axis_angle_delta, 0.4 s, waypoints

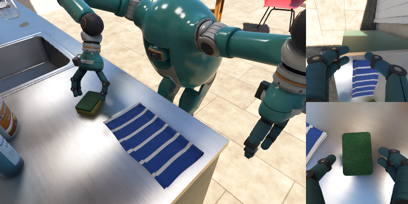R 540 61 48, 44 25 -86, 49 -87 0, 84, tips 0 -51 145, 12 50 147, -12 50 146. L 419 578 148, 16 0 -99, 99 -4 16, 30, tips 0 24 146, 12 -23 147, -12 -23 146. Camera 719 614 497, -47 -55 -69, -73 68 -4

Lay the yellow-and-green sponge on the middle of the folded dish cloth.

right position: 0.9 0.5 -2.3; rotation: 0.62 -0.77 -0.17 0.1; thumb: 0.0 -0.1 0.0; index: 0.0 0.0 0.0; middle: 0.0 0.1 0.0
left position: 0.0 0.0 0.0; gripper: 3.0; thumb: 0.0 0.1 0.0; index: 0.0 0.0 0.0; middle: 0.0 0.0 0.0
